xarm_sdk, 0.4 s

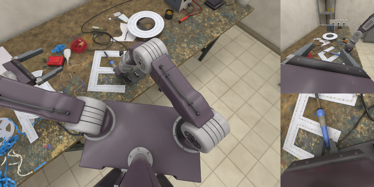R 430 198 23, 20 33 -92, 63 -77 -14, 20. L 300 455 321, 83 -47 -30, -54 -80 -26, 110. Camera -4 10 814, 36 4 -93, 11 -99 0
right.set_servo_cartesian([429.7, 198.5, 22.6, -171.6, -21.3, 36.3])
right.set_gripper_position(151)
left.set_servo_cartesian([300.0, 454.9, 321.3, -138.5, -66.6, -73.4])
left.set_gripper_position(850)

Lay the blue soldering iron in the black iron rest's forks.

right.set_servo_cartesian([431.4, 196.9, 37.9, -171.7, -21.5, 36.6])
right.set_gripper_position(0)
left.set_servo_cartesian([300.1, 454.9, 321.2, -138.4, -66.5, -73.5])
